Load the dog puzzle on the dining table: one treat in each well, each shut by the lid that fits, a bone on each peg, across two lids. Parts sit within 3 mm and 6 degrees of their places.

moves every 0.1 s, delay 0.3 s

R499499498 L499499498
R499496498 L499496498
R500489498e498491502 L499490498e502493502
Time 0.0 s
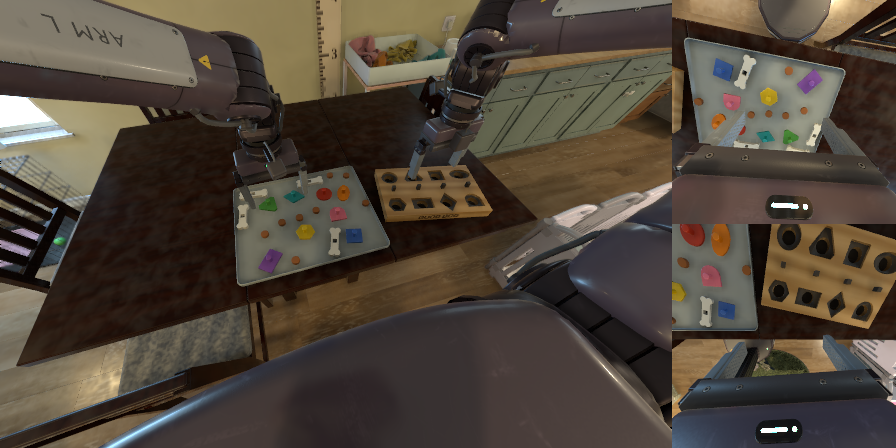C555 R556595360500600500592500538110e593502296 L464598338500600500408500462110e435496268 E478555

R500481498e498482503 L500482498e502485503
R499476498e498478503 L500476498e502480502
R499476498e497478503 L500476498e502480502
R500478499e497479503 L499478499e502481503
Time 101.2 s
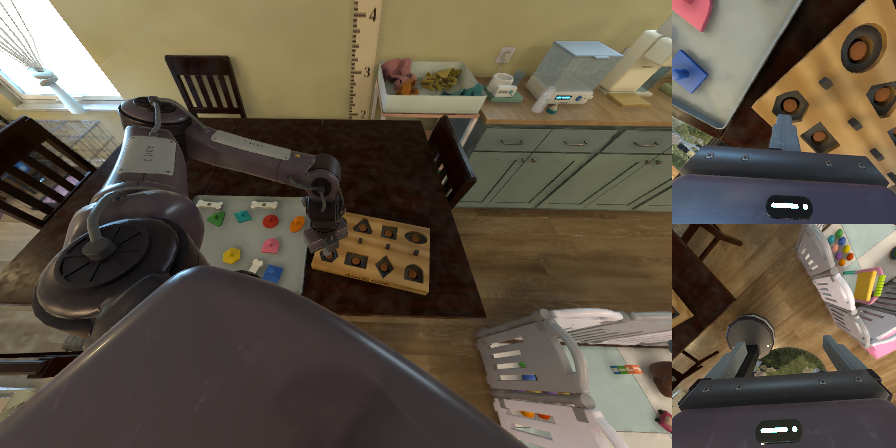C555 R635595255500600500583500444110e602503189 L487649330500600500586500551000e416554334 E535555

L460501490499496500500
L460502489500496500500
L461505489500497500500
L462507489500497500500
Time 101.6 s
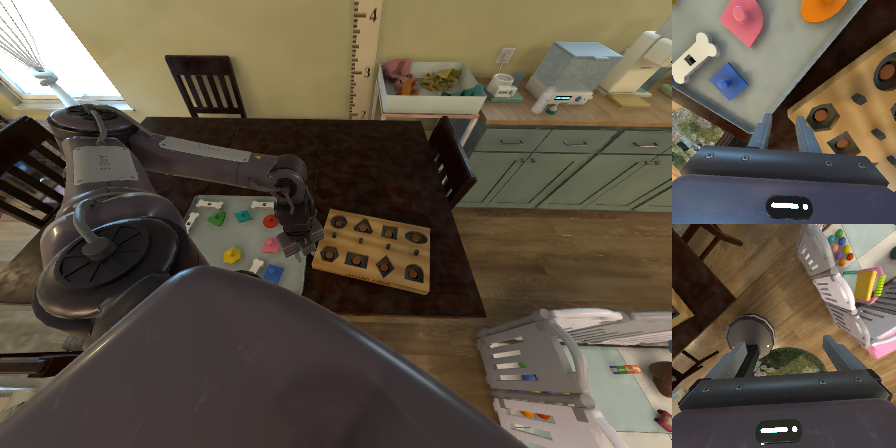C555 R635594255500600500583500444110e603503189 L470648326500600500583500555034e399552321 E535555

L467510491500497500500
L476512493500497500500
L486512496500497500500
L494509498500497501500
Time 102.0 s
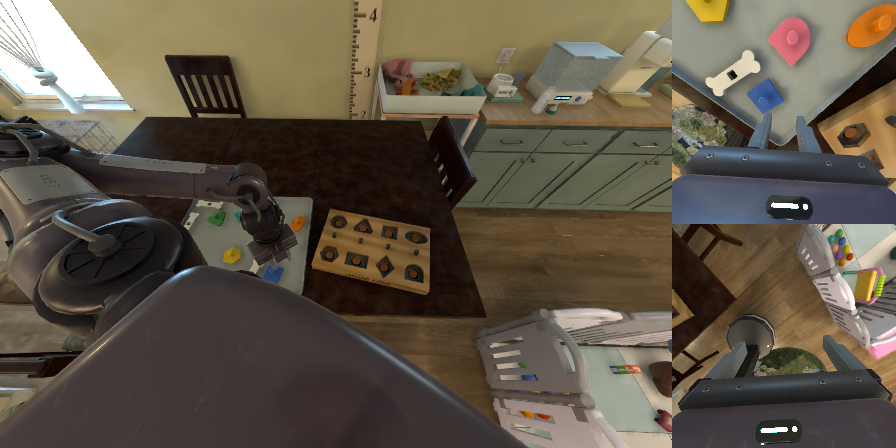C555 R635594255500600500583500444110e603503190 L453651321501600500580500560034e387549304 E535555

L498505500
L500501499500499500500
hold
hold
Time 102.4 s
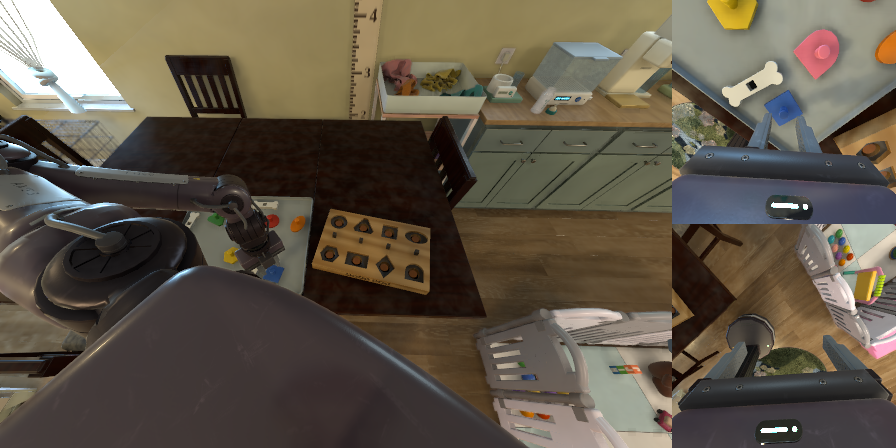C555 R635594255500600500583500444110e603503190 L448655320500600500578500563034e386549302 E535555

hold
hold
L500500500
hold
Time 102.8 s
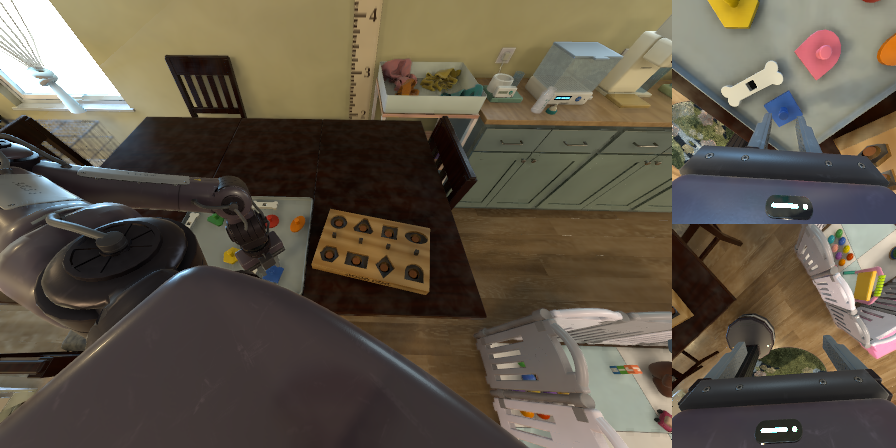C555 R635594255500600500583500444110e603503190 L448655320500600500577500563034e386549302 E535555

L500500499
hold
hold
L499505499
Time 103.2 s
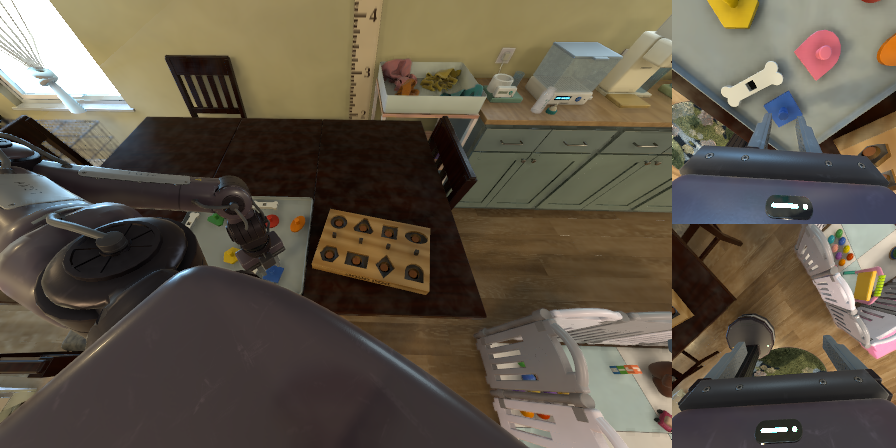C555 R635594255500600500583500444110e603503190 L448655320500600500577500563034e386549302 E535555

L499511499
L499514499
L499513500501500500500
L499510499
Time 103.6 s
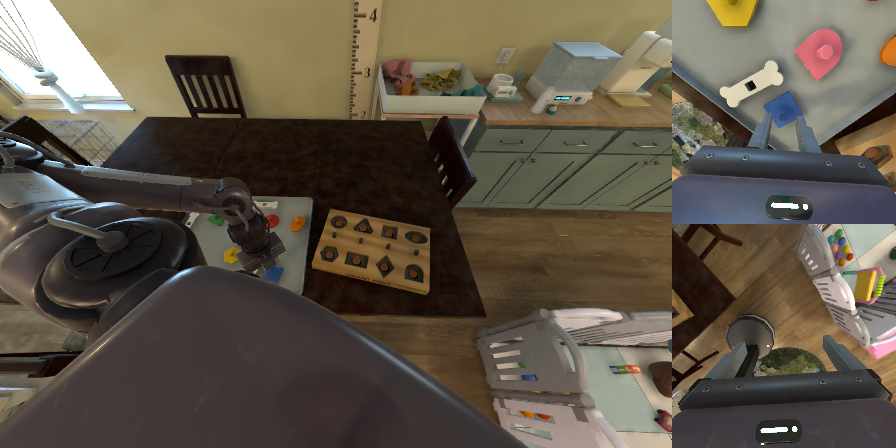C555 R635594255500600500583500444110e603503190 L448658320500600500577500563034e387549304 E535555

L499506499
hold
L500500499
hold
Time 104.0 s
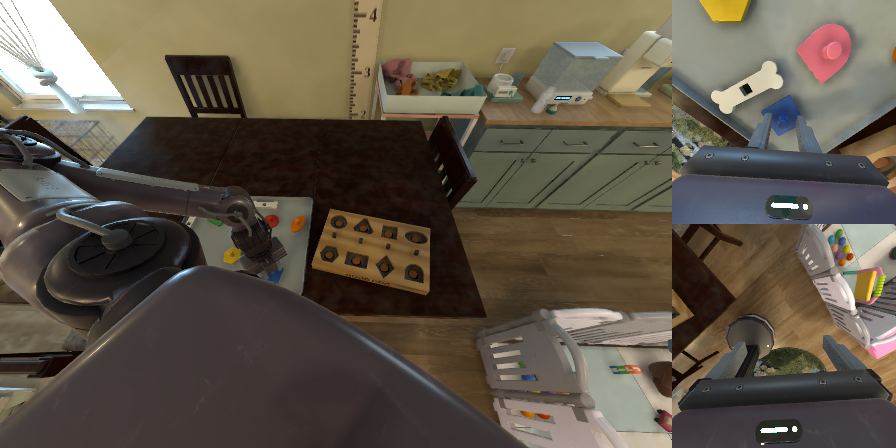C555 R635594255500600500583500444110e603503190 L448663320500600500577500563034e388550306 E535555

hold
L499499499500500500478
hold
L500500499
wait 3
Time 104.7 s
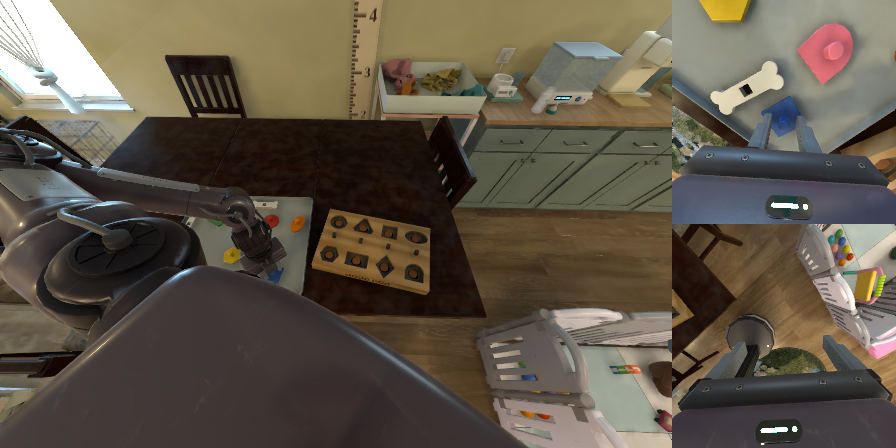C555 R635594255500600500583500444110e603503190 L448663320500600500577500563034e388550306 E535555

L499497499
L499486499500500500496
L502474500
L511465503
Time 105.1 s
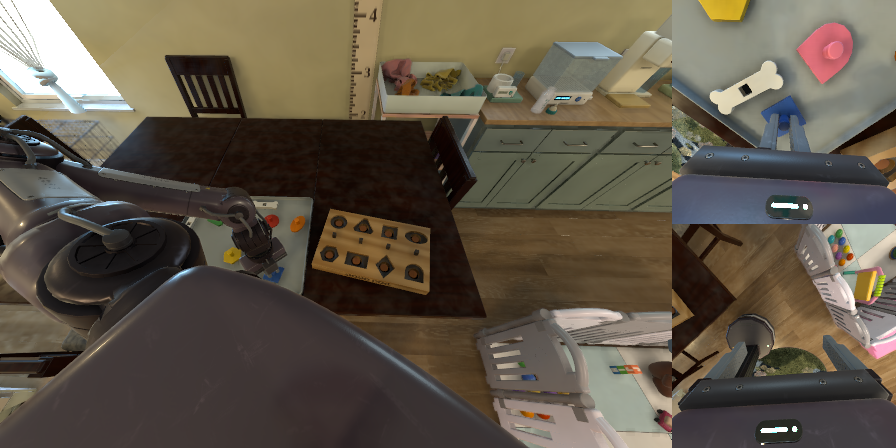C555 R635594255500600500583500444110e603503190 L448663320500600500577500563015e388550306 E535555

L521463507
L533473512
L544485516
L549493518500499500500e542507552
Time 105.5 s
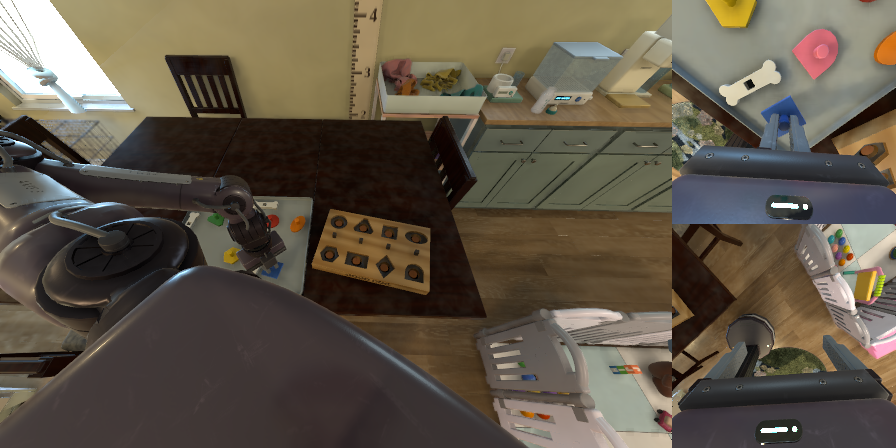C555 R635594255500600500583500444110e604503190 L452651321500600500577499563015e388549305 E535555

L549497518e546504546
L548499517e548502540
L548499515e549502534
L548499515e551501529
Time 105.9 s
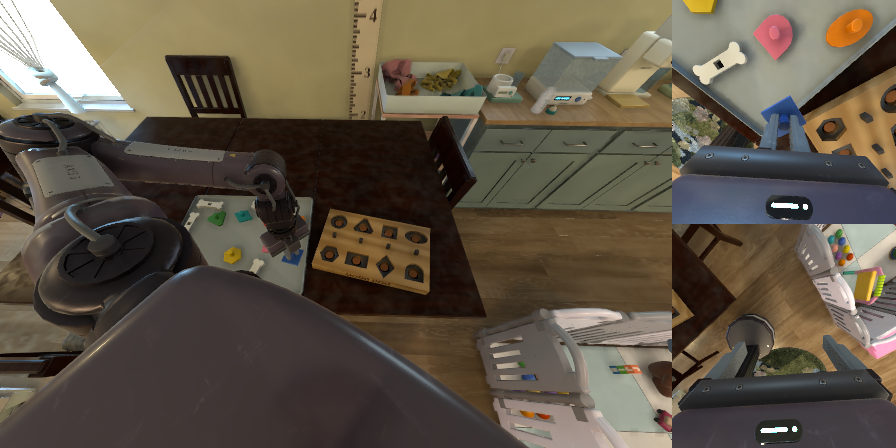C555 R635595255500600500583500444110e603503190 L470645328500600500577500564015e404552325 E535555

L549499516e551500524
L549499517e553494520
L549499518500499499500e552495515
L548499518e551499511
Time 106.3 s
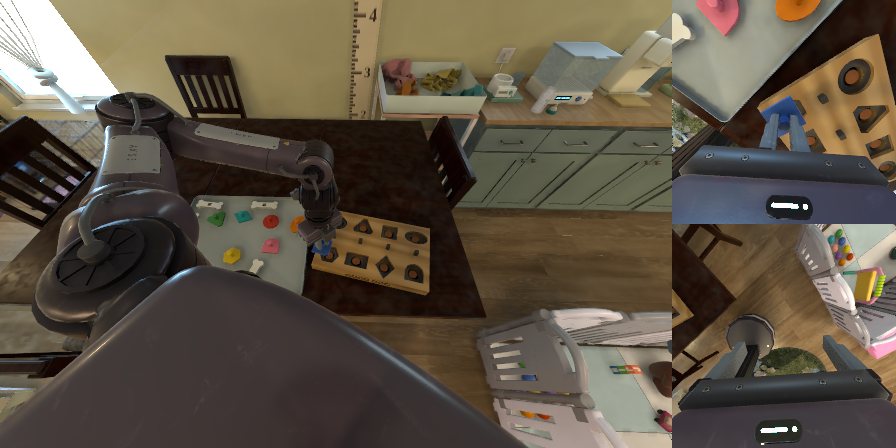C555 R635594255500600500583500444110e603502189 L492644336500600500577500564015e425552339 E535555

L547499517
L547499517
L547500516e553493500
L546504516e554492496
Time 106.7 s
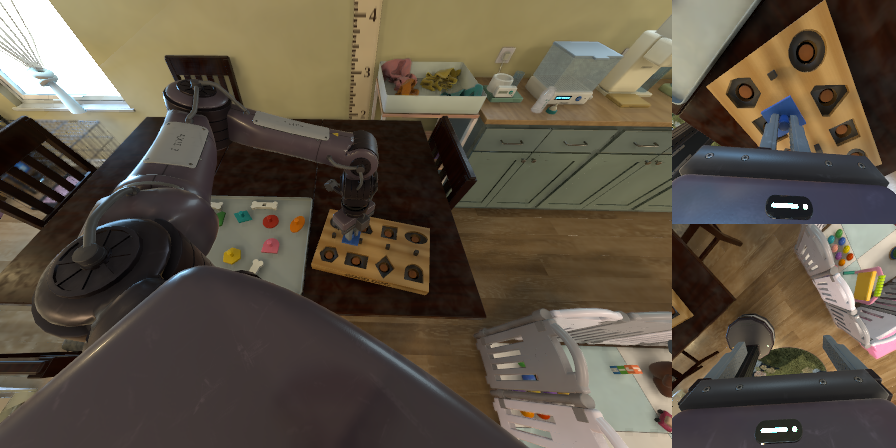C555 R635595255500600500583500444110e603503189 L513645344500600500576500565015e446551343 E535555

L542508516e549502493
L528515511
L515518506
L505516502
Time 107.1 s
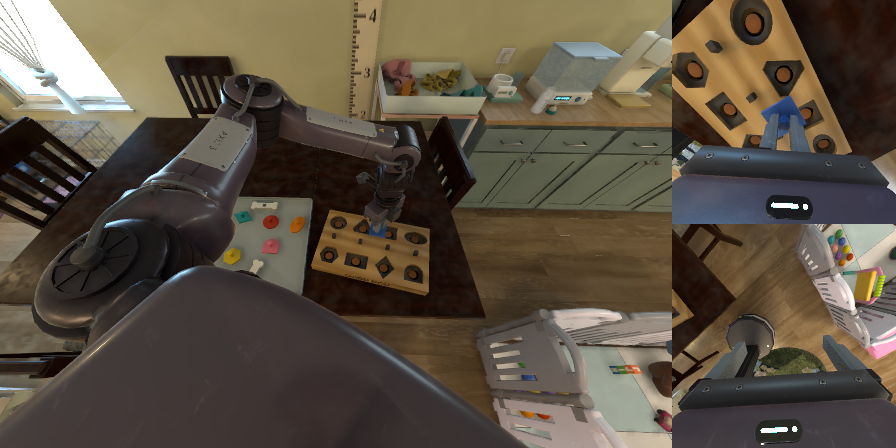C555 R635595255500600500583500444110e602503189 L536647353500600500576500565015e468550342 E535555

L499510501
L497504500500499500500
hold
hold
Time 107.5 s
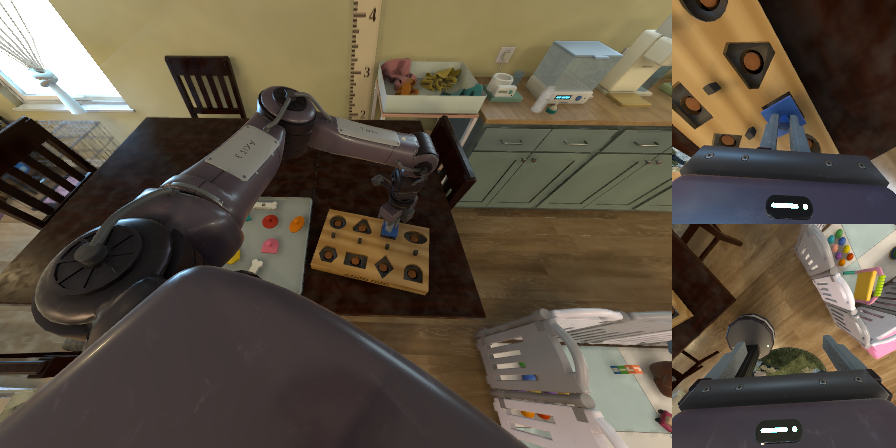C555 R634595255500600500583500444110e602503189 L541653355500600500576500565015e474554341 E535555

L499500499
hold
hold
L497499500
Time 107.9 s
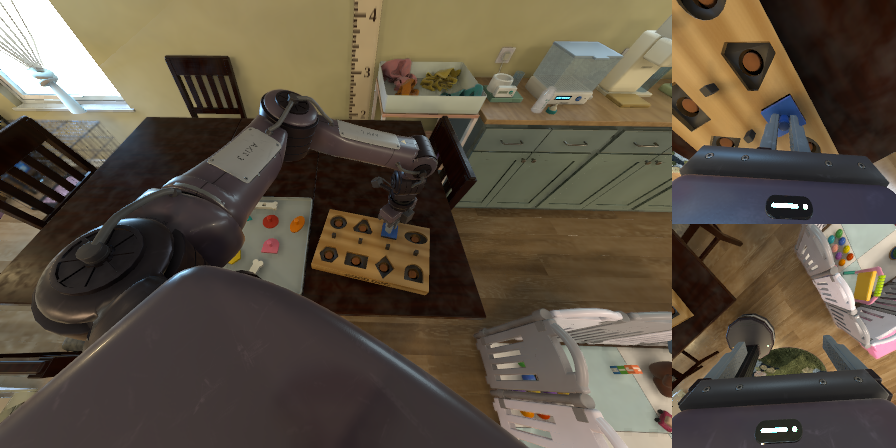C555 R635595255500600500583500444110e602503189 L541654355500600500576500565015e474554341 E535555

L496499500
hold
hold
hold
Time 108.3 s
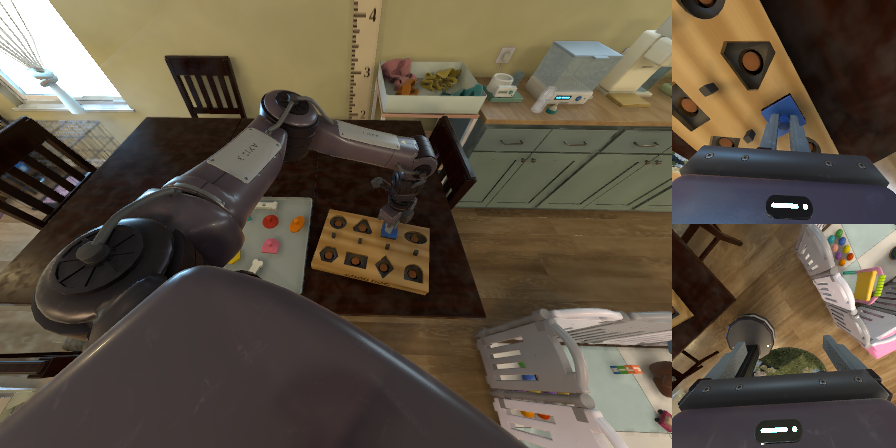C555 R635595255500600500583500444110e602503189 L541654355500600500576500565015e474554341 E535555

L499499499
L499500499
L499502499
L499503499
L499503499
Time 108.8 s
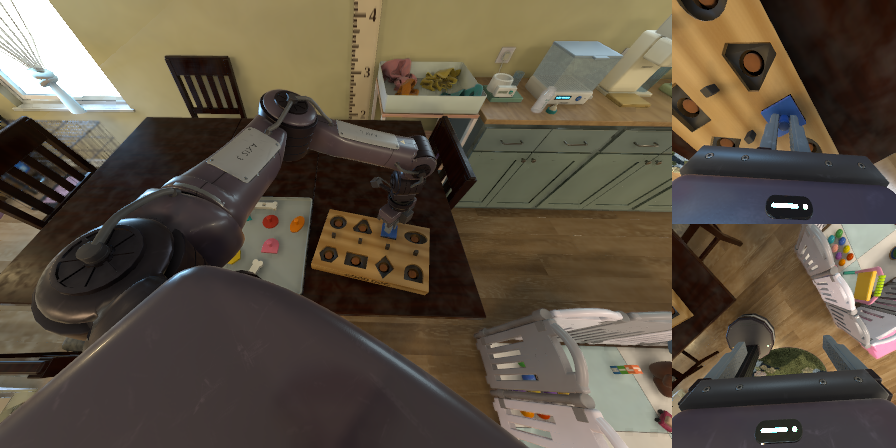C555 R635595255500600500583500444110e602503189 L541654355500600500576500565015e474555341 E535555

L498504499
L498504499
L498503500
L499502500
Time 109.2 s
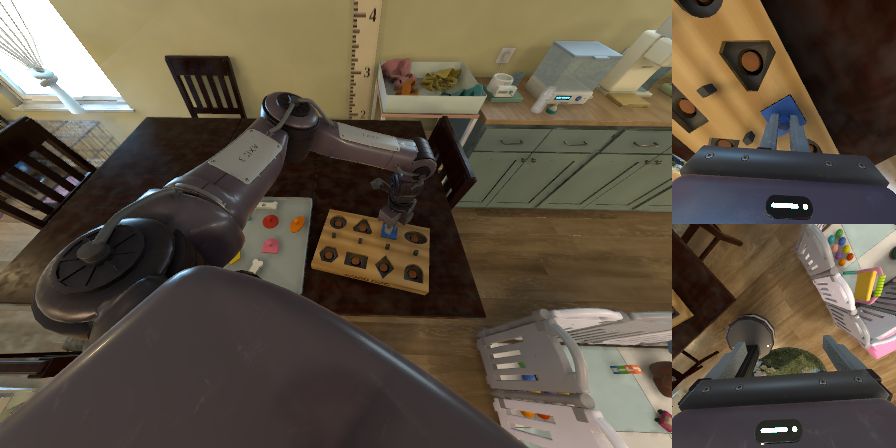C555 R635595255500600500583500444110e602503189 L541656355500600500576500565015e474556340 E535555

hold
hold
L498499499
hold
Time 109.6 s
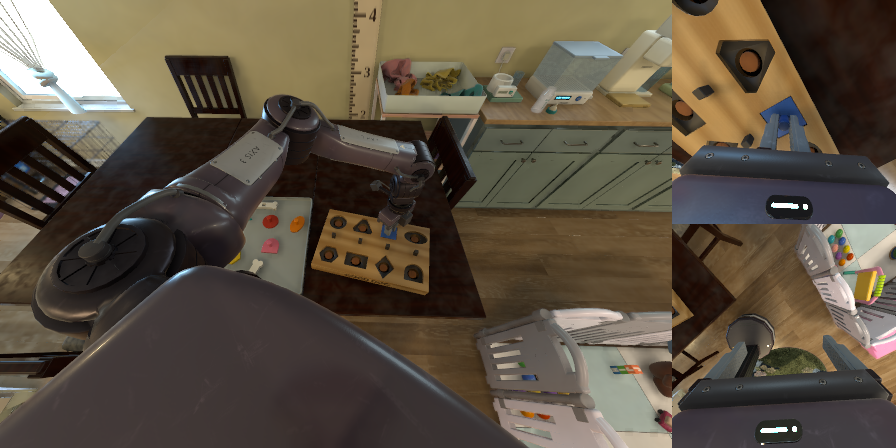C555 R635595255500600500583500444110e602503189 L541657355500600500576500565015e475556340 E535555

L498499500500500500520
hold
hold
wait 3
L497493499
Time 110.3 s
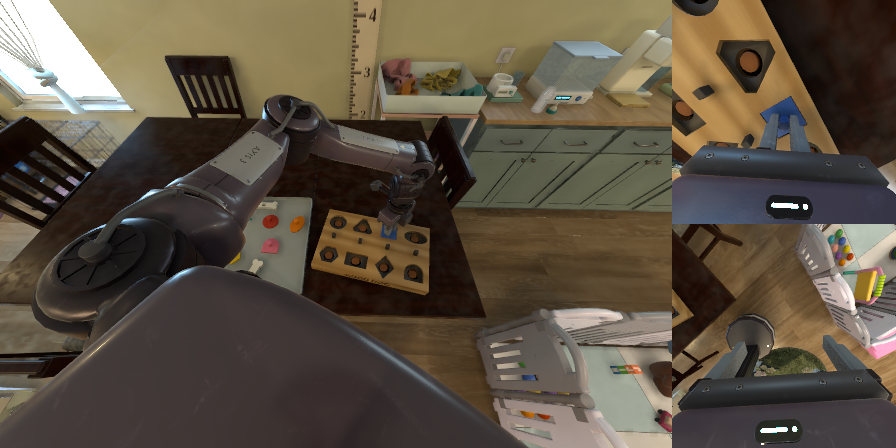C555 R635595255500600500583500444110e602503189 L541657355500600500576500565029e475556340 E535555

L495481500
L484476502
L467481504500499500500
L455488507500498500500
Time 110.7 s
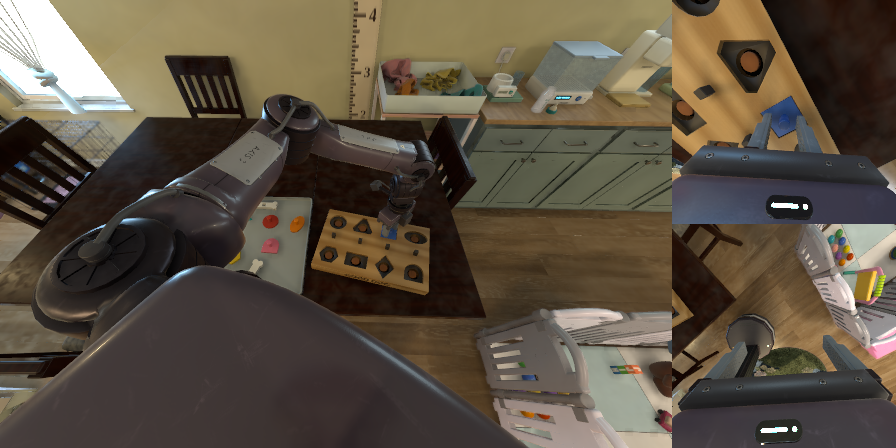C555 R635595255500600500583500444110e602503189 L540655355500600500576500565035e473554341 E535555

L450495508500497500500
L450499507e459494502
L451500507500498500500
L452499507500498500500
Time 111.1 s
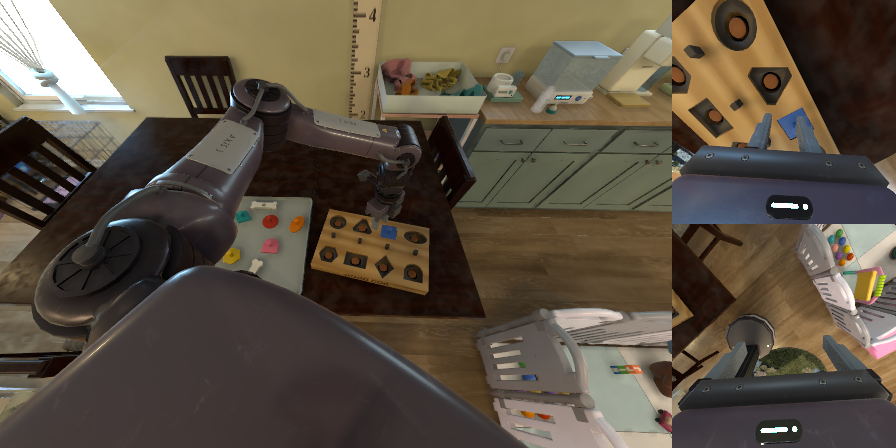C555 R634595255500600500583500444110e602503189 L526648357500600500574500567035e455551344 E535555

L451499507500498500500
L451500507500498500500
L451500507500498500500
L451501507499498500500
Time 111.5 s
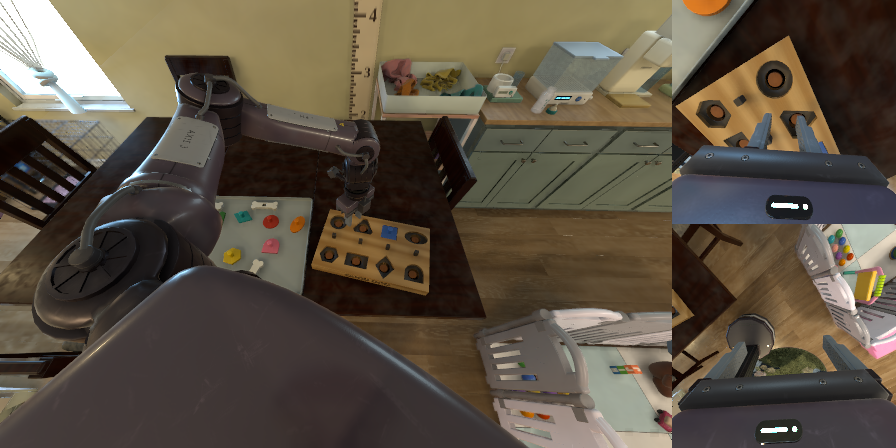C555 R635595255500600500583500444110e603503189 L505648360500600501572499569035e436549342 E535555

L452501507499498500500
L452503507500498501500
L453506507500498501500
L459509506500498500500
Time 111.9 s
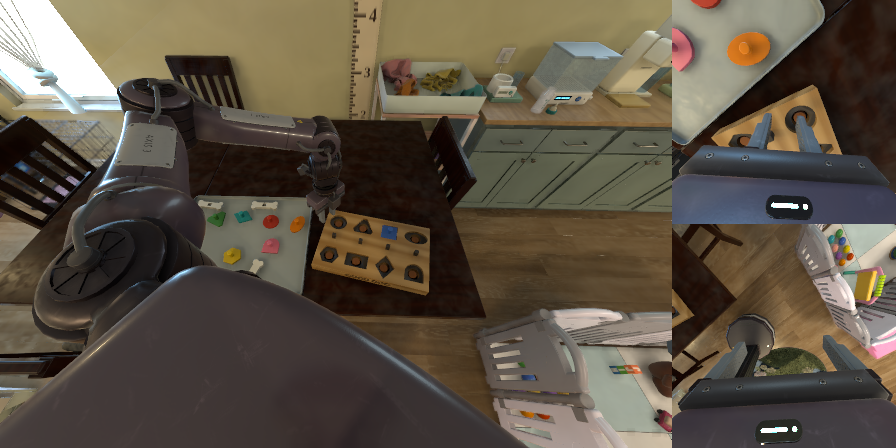C555 R635595255500600500583500444110e603503189 L481648364501600500570500572035e419549335 E535555

L469512504500498500500
L480512502501498500500
L491510501501497500500
L497506500e504499504
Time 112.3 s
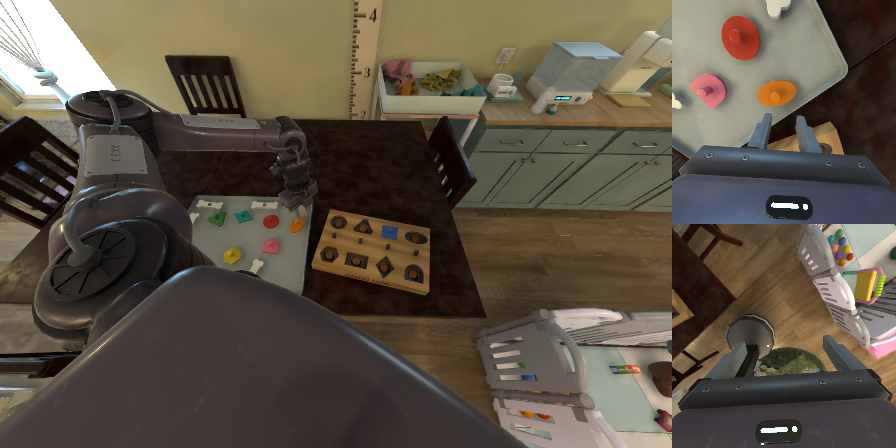C555 R635595255500600500583500444110e603503189 L465652366500600500568500574035e409551329 E535555

hold
L500499499500500500500
hold
hold
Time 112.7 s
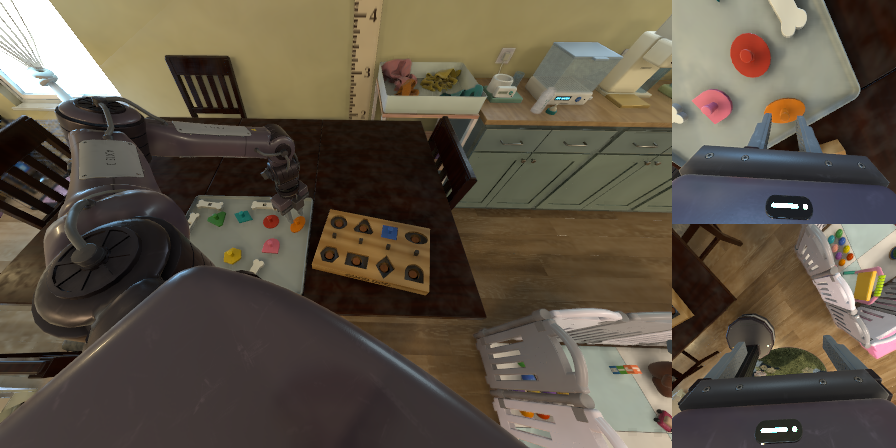C555 R635595255500600500583500444110e603503189 L461656367500600500565500576035e408551328 E535555

hold
hold
L502499499
hold
hold
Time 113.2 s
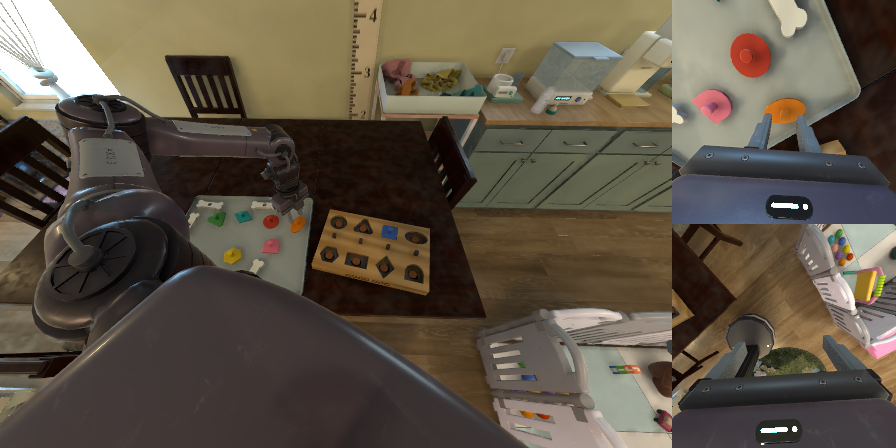C555 R635595255500600500583500444110e603503189 L461656367500600500565500576035e408551329 E535555

hold
L499505499
L499511499
L500514499
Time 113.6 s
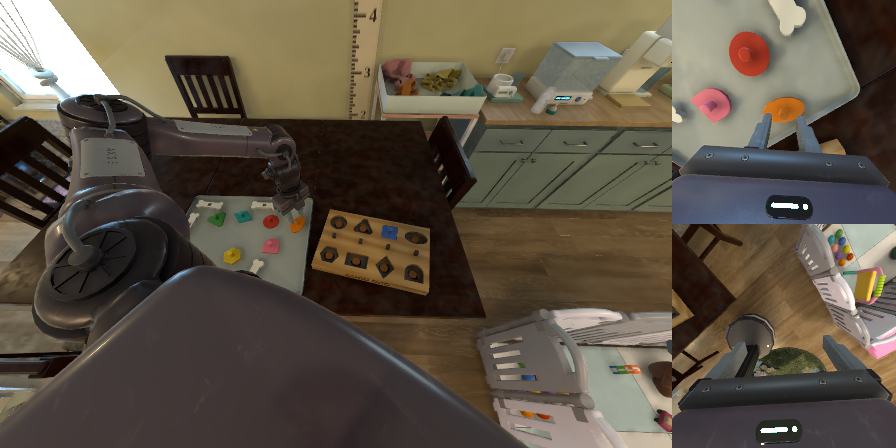C555 R635595255500600500583500444110e603503189 L462656367500600500565500576035e408551329 E535555

L500513499
L499509499
L500506499
hold
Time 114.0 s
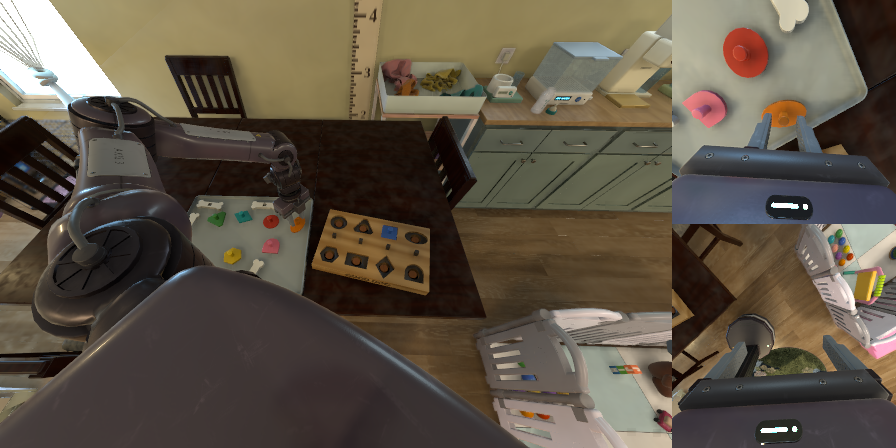C555 R635595255500600500583500444110e603503189 L462661367500600500565500576035e410552330 E535555

hold
hold
L500499499500500500477
hold
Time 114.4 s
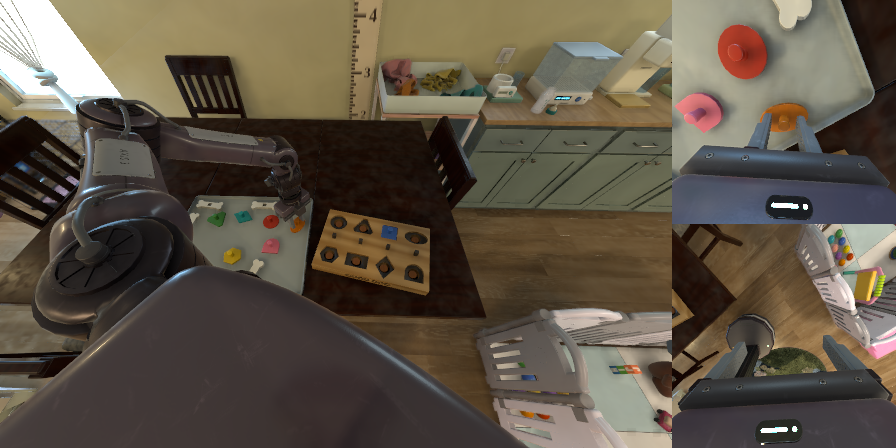C555 R635595255500600500583500444110e603503189 L462663367500600500566500576035e411553330 E535555

hold
hold
hold
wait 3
L500492499500500500496
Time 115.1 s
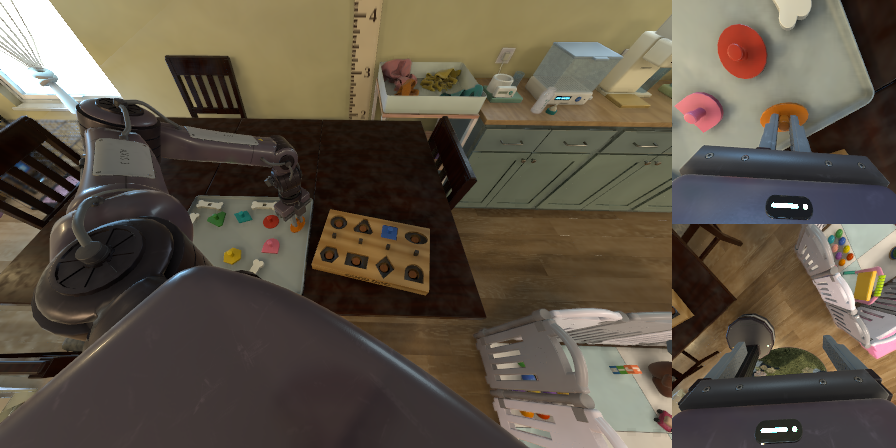C555 R635595255500600500583500444110e603503189 L462663367500600500566500576015e411553331 E535555

L500480499
L505469498500503500500
L514463495500509500500
L527467493500515500500
L538478492500518501500e524491516
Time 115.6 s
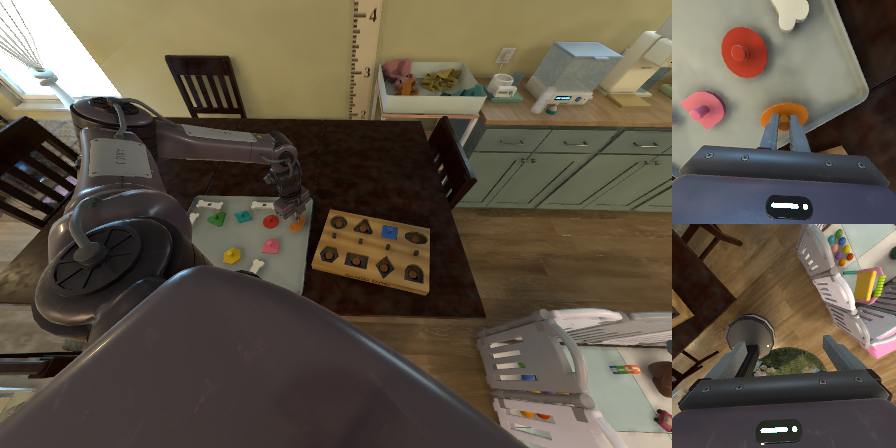C555 R635595255500600500583500444110e603503189 L463656367500600500567500574015e409551329 E535555

L545488492500519501500e533492520
L547495491500519500500e536495519
L546499490500519500500e537497517
L545499490500518499500e540497515
